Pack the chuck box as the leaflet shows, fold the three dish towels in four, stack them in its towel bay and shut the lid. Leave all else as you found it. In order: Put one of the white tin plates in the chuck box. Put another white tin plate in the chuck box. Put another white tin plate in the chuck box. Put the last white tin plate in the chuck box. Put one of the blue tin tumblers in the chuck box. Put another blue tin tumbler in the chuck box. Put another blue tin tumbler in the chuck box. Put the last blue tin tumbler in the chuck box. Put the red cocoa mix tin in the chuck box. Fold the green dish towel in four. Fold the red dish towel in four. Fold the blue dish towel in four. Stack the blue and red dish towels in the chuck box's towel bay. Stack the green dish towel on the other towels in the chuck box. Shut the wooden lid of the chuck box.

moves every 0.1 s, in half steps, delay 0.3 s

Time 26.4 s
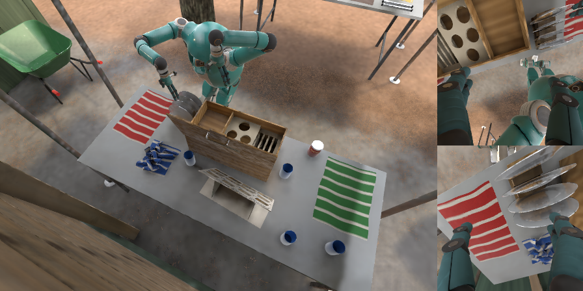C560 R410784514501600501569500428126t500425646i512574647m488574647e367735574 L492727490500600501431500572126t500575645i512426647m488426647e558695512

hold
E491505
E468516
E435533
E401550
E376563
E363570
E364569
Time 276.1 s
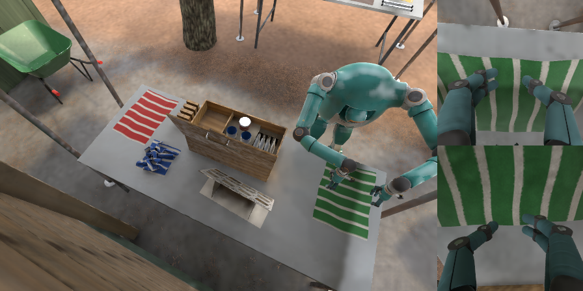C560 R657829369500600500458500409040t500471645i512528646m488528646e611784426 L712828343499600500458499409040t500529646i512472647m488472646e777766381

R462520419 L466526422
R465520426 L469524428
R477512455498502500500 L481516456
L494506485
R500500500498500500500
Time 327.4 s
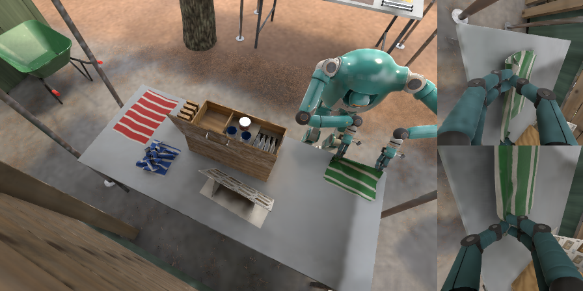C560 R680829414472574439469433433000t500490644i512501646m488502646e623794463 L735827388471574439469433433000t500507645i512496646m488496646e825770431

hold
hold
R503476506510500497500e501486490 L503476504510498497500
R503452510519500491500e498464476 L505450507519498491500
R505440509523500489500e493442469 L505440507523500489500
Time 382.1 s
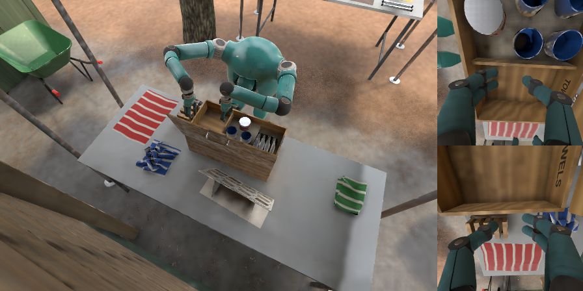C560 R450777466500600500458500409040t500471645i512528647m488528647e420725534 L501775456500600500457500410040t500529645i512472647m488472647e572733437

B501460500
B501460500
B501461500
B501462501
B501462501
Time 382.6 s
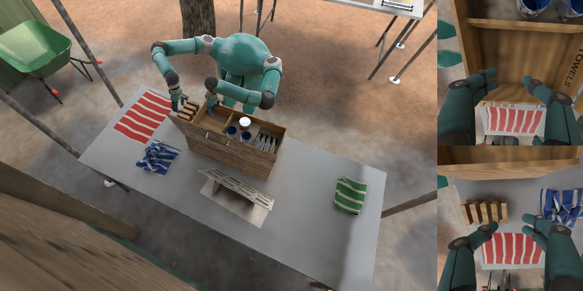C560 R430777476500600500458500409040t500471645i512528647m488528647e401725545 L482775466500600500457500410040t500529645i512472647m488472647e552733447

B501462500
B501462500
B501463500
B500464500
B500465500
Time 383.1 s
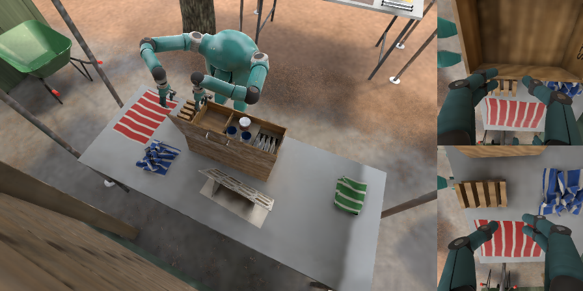C560 R411777486500600500458500409040t500471645i512528647m488528647e382725554 L463775476500600500458500409040t500529645i512472647m488472647e534733457

B501465500
B501466500
B501467500
B501467500
B501468500
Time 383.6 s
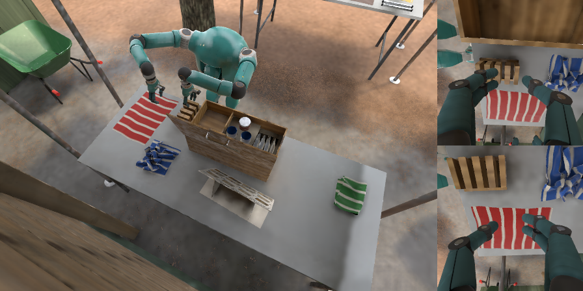C560 R394776495500600500458500409040t500471645i512528647m488528647e365725563 L446775485500600500458500409040t500529645i512472647m488472647e516733466

B501469500
B500470500
B500471500
B501472500
B501472500
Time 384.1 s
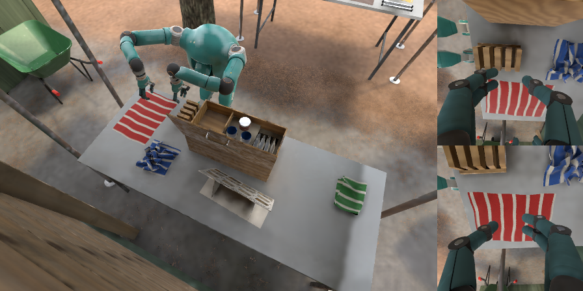C560 R378777503500600500458500409040t500471645i512528647m488528647e349725571 L430775493500600500458500409040t500529645i512472647m488472647e501733474

B501473500
B501474500
B500476500
B500477501
B500478501
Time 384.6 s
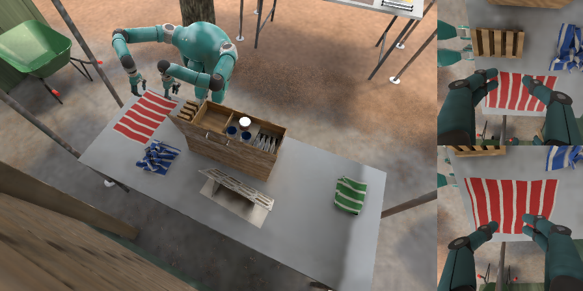C560 R365777510500600500458500409040t500471645i512528647m488528647e335725578 L416775500500600500458500409040t500529645i512472647m488472647e487733481

B501478500
B501479499
B501481500
B500482500
B500483500
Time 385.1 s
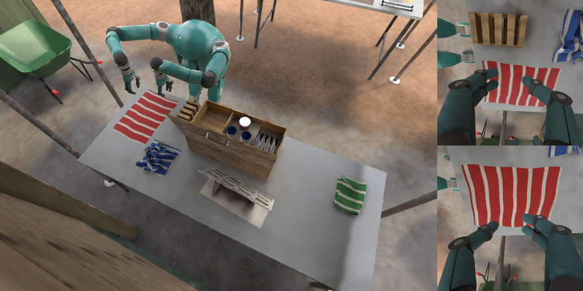C560 R354777515500600500458500409040t500471645i512528647m488528647e324725584 L405775506500600500458500409040t500529645i512472647m488472647e476733487

B500484500
B500485500
B500486500
B501488500
B501489500
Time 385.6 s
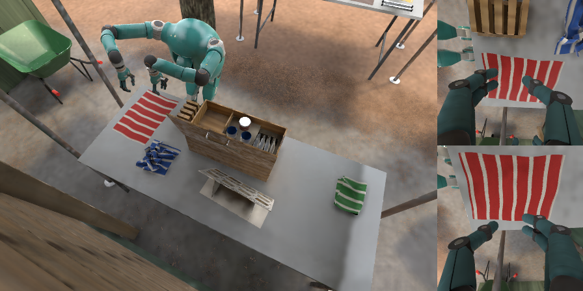C560 R345776520500600500458500409040t500471645i512528647m488528647e316725588 L397775510500600500458500409040t500529645i512472647m488472647e467733491

B500490500
B500491500
B500492500
B500494500
B500495500
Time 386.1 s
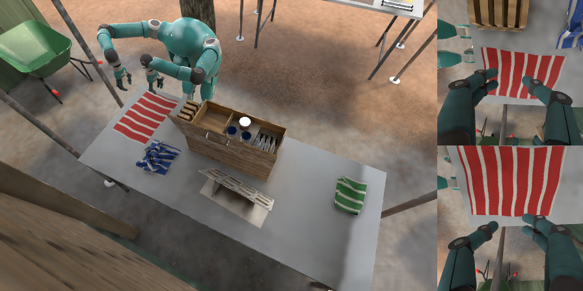C560 R339777523500600500458500409040t500471645i512528647m488528647e310725591 L391775513500600500458500409040t500529645i512472647m488472647e462733494

B500496500
B500497500
hold
hold
hold
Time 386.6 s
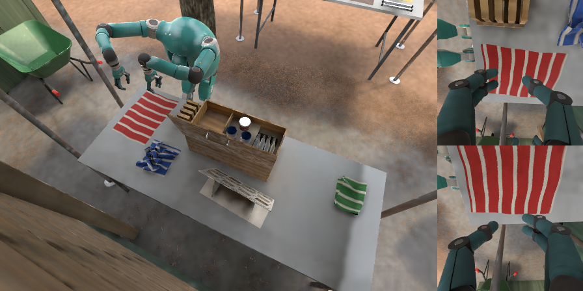C560 R336777524500600500458500409040t500471645i512528647m488528647e307725593 L388775515500600500458500409040t500529645i512472647m488472647e459733496

E493501
E474504
E452507
E443508
E455506
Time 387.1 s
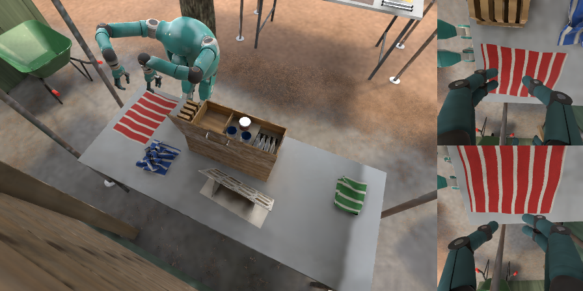C560 R336777524500600500458500409040t500471645i512528647m488528647e307725593 L388775515500600500458500409040t500529645i512472647m488472647e458733496

hold
hold
hold
hold
hold
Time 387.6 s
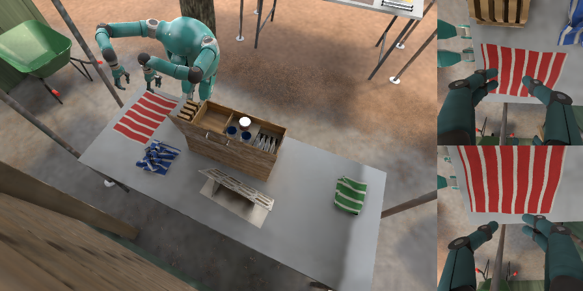C560 R336777525500600500458500409040t500471645i512528647m488528647e307725593 L388775515500600500458500409040t500529645i512472647m488472647e458733496

hold
R491536504500502500500 L493536486500502500500
R480574509500504500500 L485572474500504500500
R474590511500504500500 L481588469500504500500
R475586510498504501500 L480584468498504501500
R476586511498506501500 L483586468498504501500
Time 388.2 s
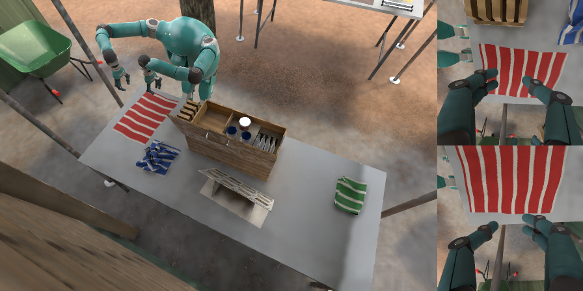C560 R335782525500600500457500410040t500471645i512528647m488528647e306726593 L387780513500600500457500410040t500529645i512472647m488472647e458734496

R478588510e489532512 L485586471
R481588508500504500500e491530511 L486588476500502500500
R484588509e493536505 L488588479500504500500
R487590506500502500500e496540501 L490590485
R489588505e497540499 L492590488
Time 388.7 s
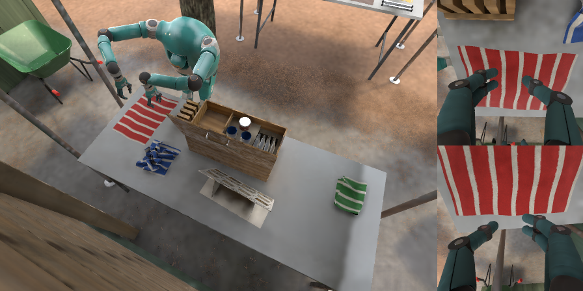C560 R328806528500600500454500411040t500471646i512528647m488528647e302736597 L382804504500600500454500411040t500529645i512472647m488472647e456747495

R489590505e499542498 L493592490
R489584505500502500500e501540497 L496586491498502501500
R493550505 L495552493
R498516501 L499518498
R500500500
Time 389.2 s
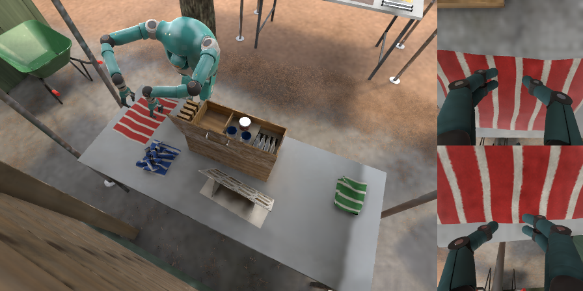C560 R325830530500600500452500412040t500471646i512528647m488528647e301747597 L379829500501600500452501412040t500529645i512472647m488472647e454760497

hold
R500502500 L499502498
R503514498 L495514496
R504528495 L492526496
R504530495 L495530496
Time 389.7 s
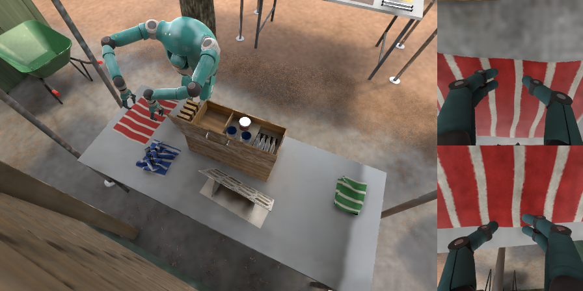C560 R325834530500600500452500413040t500471646i512528647m488528647e301750597 L379833500500600500452500413040t500529645i512472647m488472647e453764498

R502526496 L495524496
R502518499 L497518499
R500514500 L500514500
R500510500 L502510499
R500510500 L500510500
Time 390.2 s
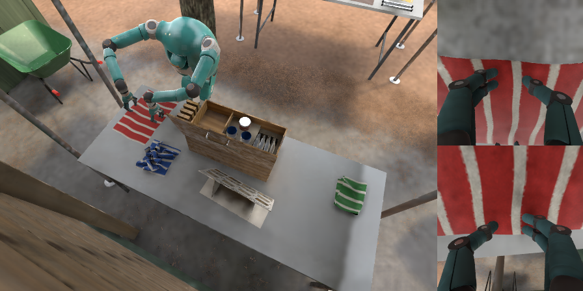C560 R325841529500600500451500413040t500471646i512528647m488528647e302754595 L377839499500600500451500413040t500529645i512472647m488472647e451767499

hold
R500504500
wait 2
Rt500505500i500494500m500494500 Lt500495500i500505500m500505500
hold
Rt500505500 Lt500495500
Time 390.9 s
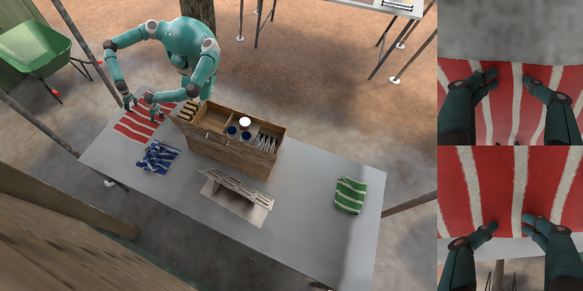C560 R325842529500600500451500413040t500471645i512528647m488528647e303755594 L378841499500600500452500413040t500529645i512472646m488472647e451768500

Rt500505500i500494500m500495500 Lt500495500i500504500m500505500
Rt500505500i500494500m500495500 Lt500495500i500504500m500505500
Rt500505500i500494500m500495500 Lt500495500m500505500
Rt500505500i500494500m500495500 Lt500495500i500504501m500505500
Rt500505500i500494500m500495500 Lt500496500i500503501m500505500
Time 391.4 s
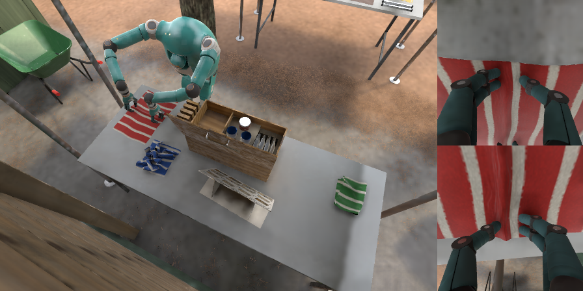C560 R326842529500600500452500413027t500477645i512521647m488522647e303755594 L377841499500600500452500413029t500523645i512477646m488477646e451768500

Rt500505500i500494500m500495500 Lt500496500i500504500m500505500
R498504501500500500500t500505500i500494500m500494500 Lt500496500i500504500m500505500
Rt500505500i500494499m500494499 Lt500496500i500504500m500505500
Rt500505500i500494500m500495500 Lt500496500m500505500
Rt500505500i500494500m500495500 Lt500496500i500503501m500505500
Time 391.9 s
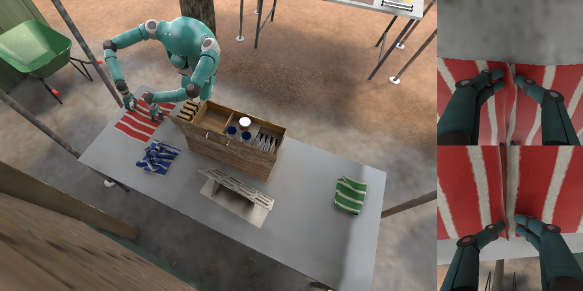C560 R326842529500600500452500413013t500484645i512514647m488515647e303755594 L377841499500600500452500413016t500517645i512482646m488484646e451768500

R500504500500500500500t500504500i500495500m500495500 Lt500496500i500503501m500505500
Rt500505500i500494500m500495500 Lt500496500i500504500m500505500
Rt500505500i500494499m500495500 Lt500496500i500504500m500505500
Rt500501500i500493499m500494500 Lt500496500i500504500m500505500
Ri500498499m500493499 Lt500495500i500504500m500506500
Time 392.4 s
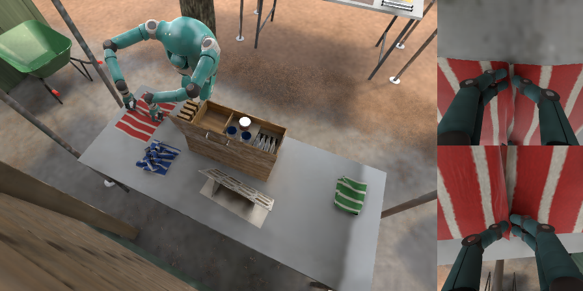C560 R326842529500600499451499413002t500489646i512507647m488508647e302755595 L377841499500600500451500413005t500512645i512487646m488490647e451768500

Rt500506498i500495498m500496498 Lt500495500i500504500m500506500
Rt500513495i500490496m500492496 Lt500499500i500505500m500506499
Rt500518492i500486494m500489494 L502508499t500500499i500506500m500502499
R498506501t500519491i500485493m500487494 Li500507500
Rm500488494 Li500504499
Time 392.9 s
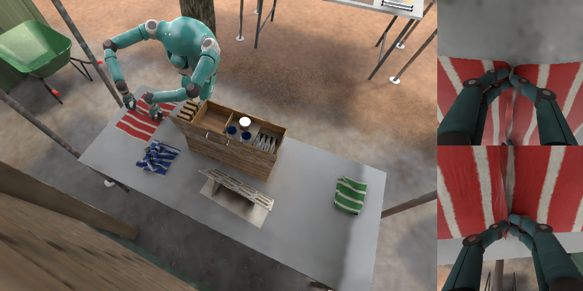C560 R326842529500600499452499413000t500489646i512506648m488505647e302755594 L377840499500600500451499413000t500509646i512490647m488495648e451768499

Lt500491497i500504498m500507497
Lt500485494i500508496m500511495
Lt500481491i500512494m500515493
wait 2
R498492501 L503492501
R498478501 L503478501
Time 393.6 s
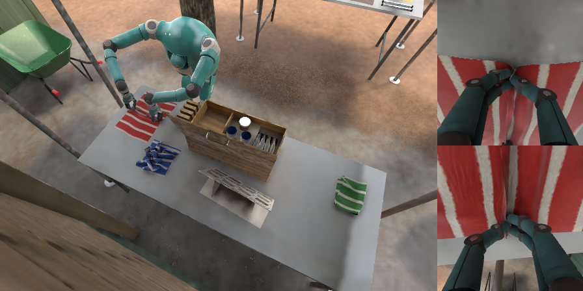C560 R326842529500600499452500413000t500492646i512503647m488504647e302755595 L377841499500600499451499413000t500509646i512493647m488496647e451768500

R497466499m500488494 L502466499
R501462502 L502462503
R501458504 L503456508
R502454506500498500500e495468511 L504450509502498499500
R504446509 L506444513
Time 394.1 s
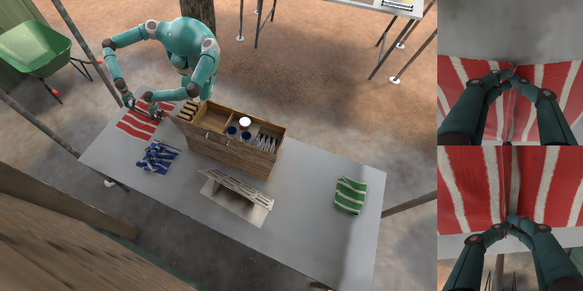C560 R325837529500600500452500412000t500492646i512503647m488504646e302753595 L378836499500600500452500412000t500509646i512494646m488496647e452766499

R505442511502498499500 L507440514500498500500
R506440513 L510438518500496500500
R507438514500498500500 L510438518
R510440518500498500500 L511440524502498499500
R511444524502498499500 L515442529
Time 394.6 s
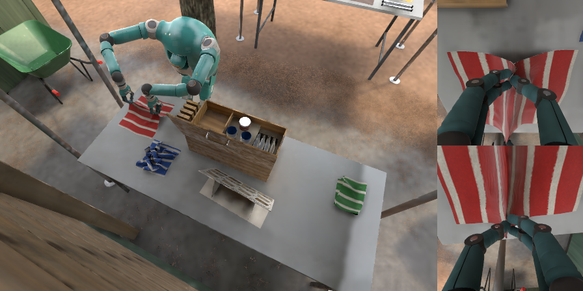C560 R326823531500600500453500412000t500492646i512503647m488504646e300745599 L379821502500600500453500412000t500509646i512494646m488496647e454758497

R514446531500498500500 L518448536502498499500
R518452536500498500500 L518454541
R519458542502498499500e495468532 L520458547500498500500
R522462546502498499500e495472535 L524462549500498500500
R523462547e495480535 L525462551
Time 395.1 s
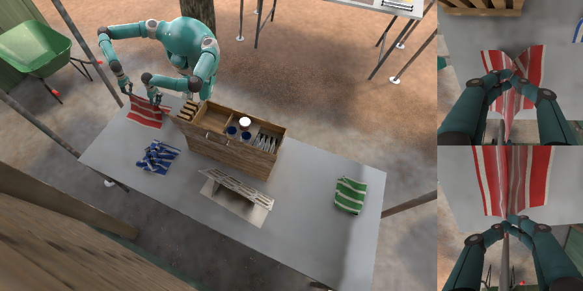C560 R329807538500600499455499411000t500492646i512503647m488504646e299738605 L383805510500600500455500411000t500508646i512494646m488496647e456750495

R523464547500498500500e497480534 L522464550502498499500
R521464549 L522464550
R521464549502498499500 L522464550502498499500e501472502
R523464547 L523464552
R523464547 L525464551
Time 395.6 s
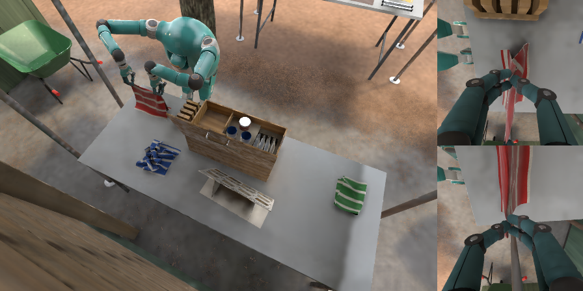C560 R335797550500600499456499410000t500492646i512503647m488504646e298731614 L389795524500600500456500410000t500508646i512494646m488496647e458745495

R523466547502498499500 L525464551502498499500
R521466544 L522464546
R512480528 L513480530
R504494509 L504494509
hold
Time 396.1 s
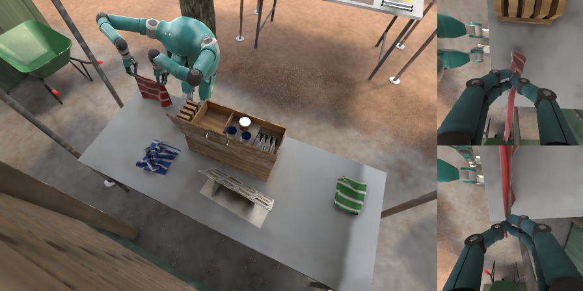C560 R341787563500600499458499409000t500492646i512503647m488504646e298726624 L396785538500600500458500409000t500508646i512494646m488496647e458738496

hold
hold
hold
hold
hold
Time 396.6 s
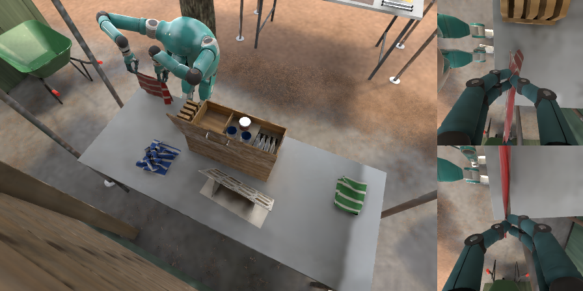C560 R342785566500600500458500409000t500492646i512503647m488504646e298725626 L397783540500600500458500409000t500508646i512494646m488496647e457736496

hold
hold
hold
hold
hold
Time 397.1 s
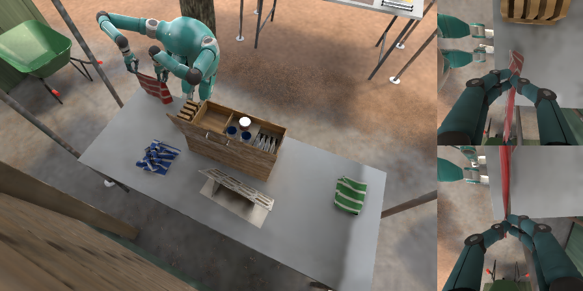C560 R342785566500600500458500409000t500492646i512503647m488504646e298725626 L397783540500600500458500409000t500508646i512494646m488496647e457736496

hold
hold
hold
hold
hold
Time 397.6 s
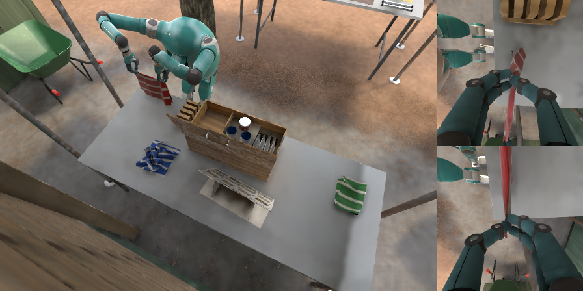C560 R342785566500600500458500409000t500492646i512503647m488504646e298725626 L397783540500600500458500409000t500508646i512494646m488496647e457736496

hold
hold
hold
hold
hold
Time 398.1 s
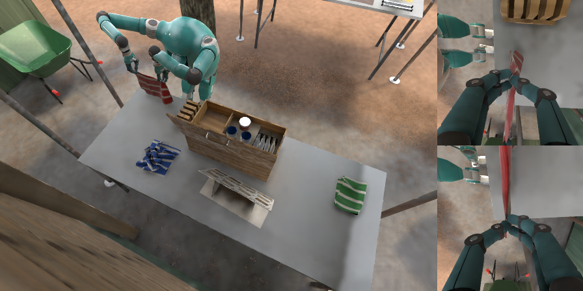C560 R342785566500600500458500409000t500492646i512503647m488504646e298725626 L397783540500600500458500409000t500508646i512494646m488496647e457736496

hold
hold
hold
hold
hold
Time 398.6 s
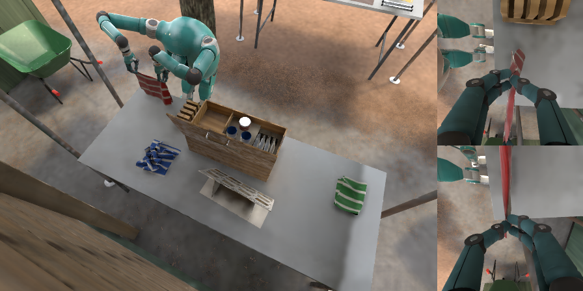C560 R342785566500600500458500409000t500492646i512503647m488504646e298725626 L397783540500600500458500409000t500508646i512494646m488496647e457736496

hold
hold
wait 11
R490510478508500497500 L490510478508500497500
R479520456515500494500 L479520456515500494500
R475526447519500492500 L474526445519500492500
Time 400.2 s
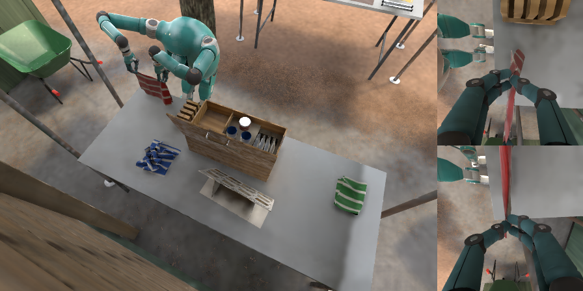C560 R342785566500600500458500409000t500492646i512503647m488504646e298725626 L397783540500600500458500409000t500508646i512494646m488496647e457736496

R477524448516500491500 L475526447516500491500
R477524453513500494500 L477526453513500494500
R477526453511500495500 L478526454509500496500
R478528454508500497500e508516456 L480530453506500498500
R479530456504500499500e508512463 L481532455503500498500
